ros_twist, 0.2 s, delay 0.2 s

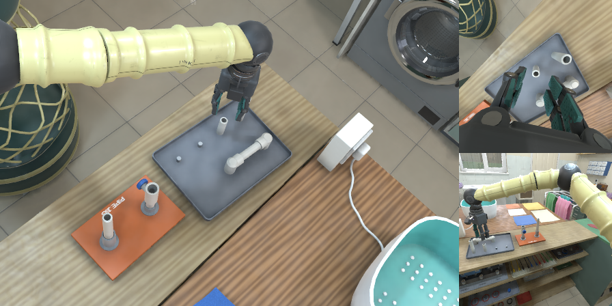R 835 -36 136, 0 0 -100, 97 23 0, 46. Camera 923 -694 1103, -3 49 -87, 90 40 19

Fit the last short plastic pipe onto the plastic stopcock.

twist: {linear: {x: 0.000, y: 0.007, z: -0.042}, angular: {x: 0.00, y: 0.00, z: 0.00}}
gripper: {position: 0.046}
